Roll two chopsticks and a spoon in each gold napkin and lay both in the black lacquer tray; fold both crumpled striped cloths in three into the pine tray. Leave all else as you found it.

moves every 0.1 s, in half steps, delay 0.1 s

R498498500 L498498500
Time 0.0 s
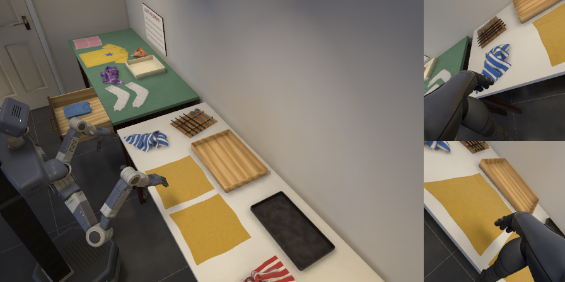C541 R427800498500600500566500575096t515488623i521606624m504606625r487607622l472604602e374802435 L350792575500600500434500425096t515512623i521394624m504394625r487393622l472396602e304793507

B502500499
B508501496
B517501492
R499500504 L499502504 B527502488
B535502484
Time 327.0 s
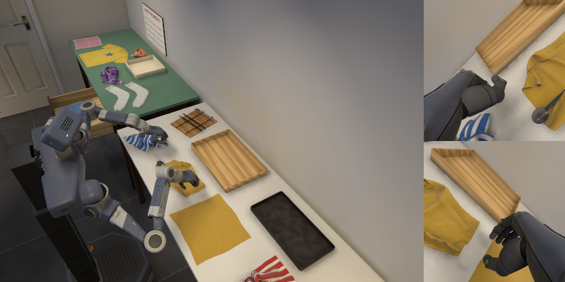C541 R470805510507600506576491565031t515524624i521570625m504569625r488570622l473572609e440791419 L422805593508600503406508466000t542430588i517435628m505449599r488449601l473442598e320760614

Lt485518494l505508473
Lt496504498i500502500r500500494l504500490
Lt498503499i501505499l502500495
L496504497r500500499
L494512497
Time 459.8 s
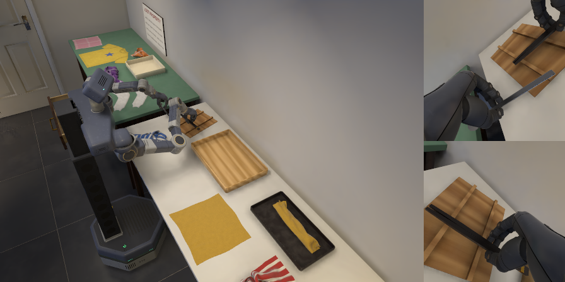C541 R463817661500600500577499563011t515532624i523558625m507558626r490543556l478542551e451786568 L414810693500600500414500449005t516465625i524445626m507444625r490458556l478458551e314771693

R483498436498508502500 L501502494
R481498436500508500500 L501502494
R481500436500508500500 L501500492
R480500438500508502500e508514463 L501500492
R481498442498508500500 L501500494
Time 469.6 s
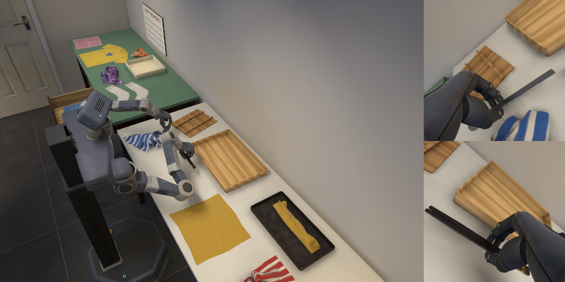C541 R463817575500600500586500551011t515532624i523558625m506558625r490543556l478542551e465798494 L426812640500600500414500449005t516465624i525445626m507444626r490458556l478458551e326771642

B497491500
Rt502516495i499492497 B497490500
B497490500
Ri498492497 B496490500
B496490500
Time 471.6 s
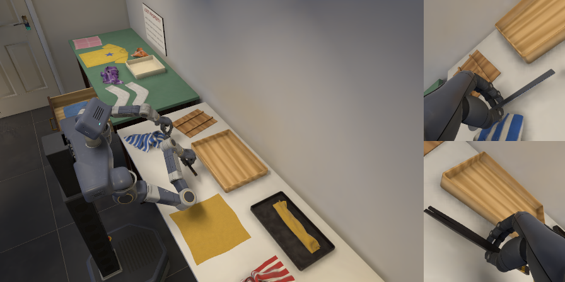C541 R466817561500600500586500551011t515532624i524557625m506558625r490543556l478542551e468798480 L429812625500600500414500449005t516465624i525445626m507444626r490458556l478458551e329771628

B498493500
B498492500
B497492500
Lt503485495i497509497m499508496 B497492500
B497491500
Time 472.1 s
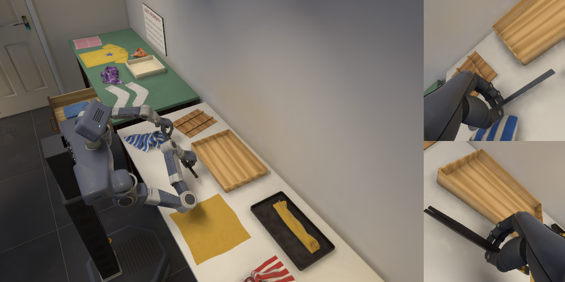C541 R467817557500600500586500551011t515532624i524557625m506558625r490543556l478542551e469798476 L430812621500600500414500449005t516465624i525445626m507444626r490458556l478458551e330771624

B497490501
B497490501
B497490500
B497490499
B496491500
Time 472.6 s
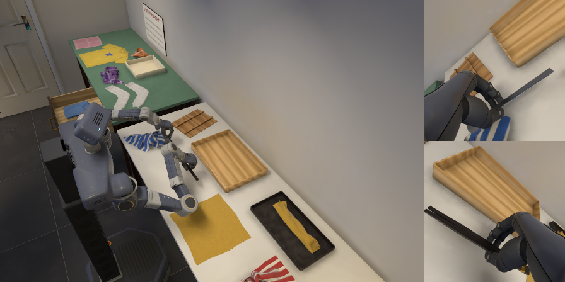C541 R468817552500600500586500551011t515532624i524557625m506558625r490543556l478542551e470798471 L431812616500600500414500449005t517465624i525445626m507445625r490458556l478458551e331771619

B497491500
B497492500
B498493500
B498494500
B498494500
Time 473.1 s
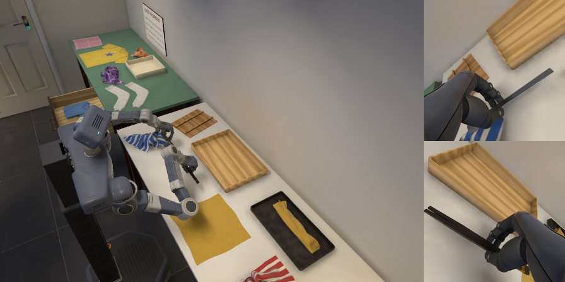C541 R469817547500600500586500551011t515532624i524557625m506558625r490543556l478542551e471798466 L432812611500600500414500449005t517465624i525445626m507445625r490458556l478458551e332771614

B498496500
Rm500494497 B499497500
hold
hold
Rm500493497 B500499500
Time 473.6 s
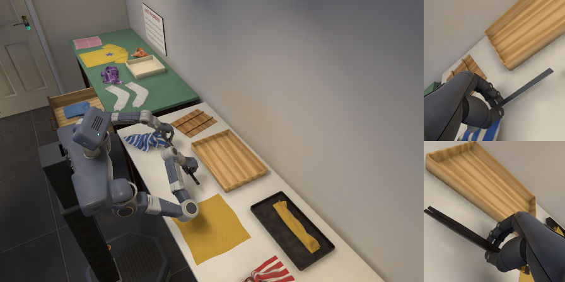C541 R470817545500600500586500551011t515532624i524557625m506558625r490543556l478542551e471798464 L432812609500600500414500449005t517465624i525445626m507445625r490458556l478458551e332771612

B499498500
B499496500
Lt501485495i497510496m499507497 B498495500
Rm499493497 B498494500
Rt503516495 B498493500
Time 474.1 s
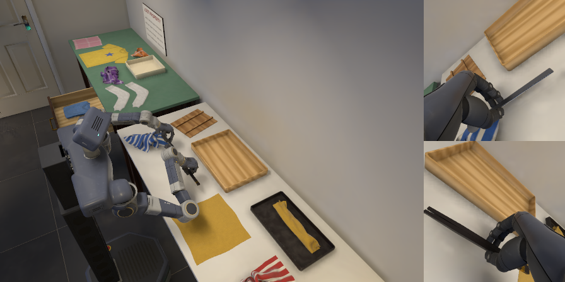C541 R470817544500600500586500551011t515532624i524557625m507558625r490543556l478542551e471798462 L433812608500600500414500449005t517465624i525445626m507445625r490458556l478458551e333771610

B498492500
B497492500
Rt502516495 B497491500
B497490500
B497490500
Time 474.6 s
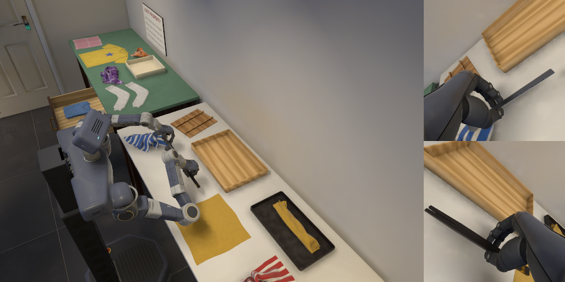C541 R471817539500600500586500551011t516532624i524557625m506558625r490543556l478542551e472798458 L434812603500600500414500449005t516465624i524445626m507444626r490458556l478458551e334771606

B496490500
B496490500
B497491500
B497491500
B497491500
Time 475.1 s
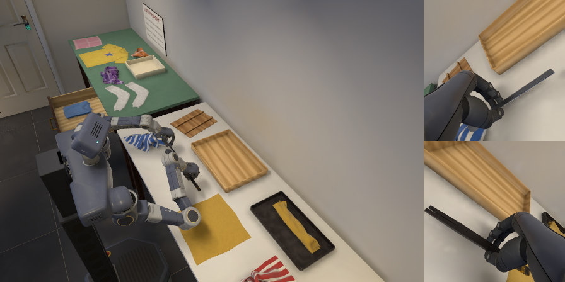C541 R472817533500600500586500551011t516532624i524557625m506558625r490543556l478542551e473798453 L435812598500600500414500449005t516465624i524445626m507444626r490458556l478458551e335771600

B497492500
B498493500
B498494500
B499495500
Rm500494498 B499497500
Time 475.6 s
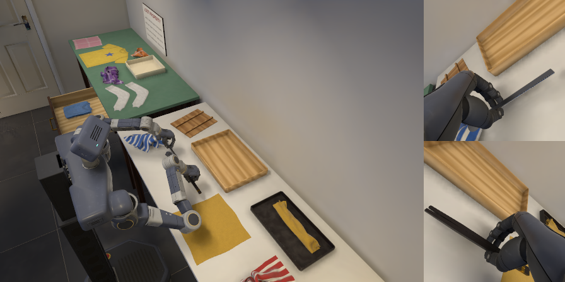C541 R473817529500600500586500551011t516532624i524557625m506558625r490543556l478542551e474798448 L436812593500600500414500449005t516465624i524445626m507444626r490458556l478458551e336771596

B499498500
hold
Rm499493497 B500499500
B500498500
B499497500
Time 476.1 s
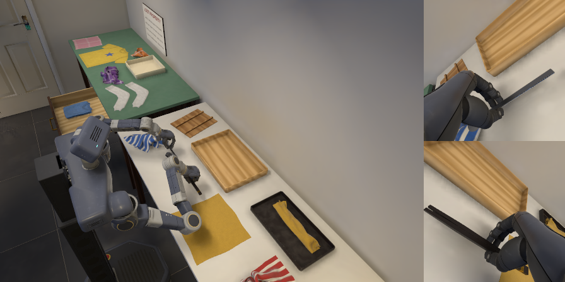C541 R473817528500600500586500551011t516532624i524557625m507558626r490543556l478542551e475798447 L436812592500600500414500449005t516465624i524445626m507444626r490458556l478458551e336771595

B499496500
B498495500
B498494500
B497493500
B497492501
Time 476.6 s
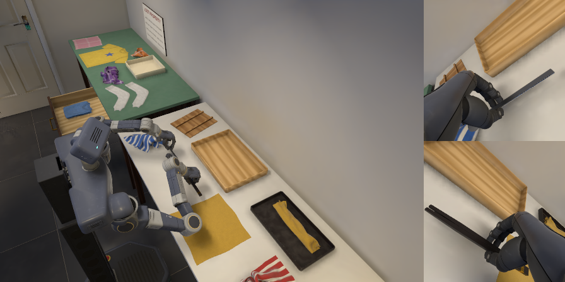C541 R474817526500600500586500551011t516532624i524557625m506558626r490543556l478542551e475798445 L436812590500600500414500449005t516465624i524445626m507444626r490458556l478458551e337771592

B497491501
B497490500
B497490499
Rt501516495 B497490500
B497490500
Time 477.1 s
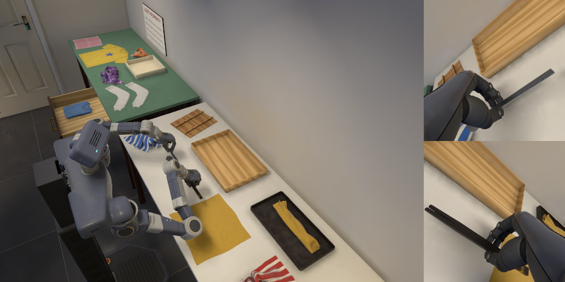C541 R475817521500600500586500551011t516532624i524557625m506558626r490543556l478542551e476798440 L437812585500600500414500449005t516465624i524445626m507444626r490458556l478458551e338771587

B497490500
Rt502516495 B497491500
B497492500
B497492500
B497493500
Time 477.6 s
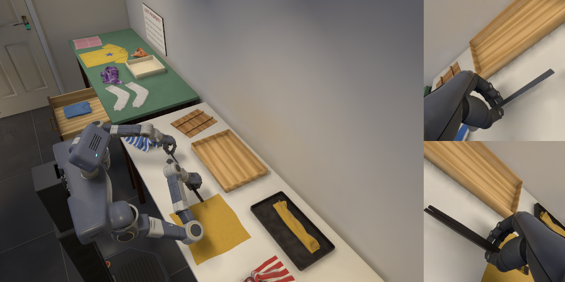C541 R476817515500600500586500551011t515532624i524557625m506558626r490543556l478542551e477798434 L439812580500600500414500449005t516465624i524445626m507444626r490458556l478458551e339771582

B498494500
B499495500
B499496500
B499497500
hold
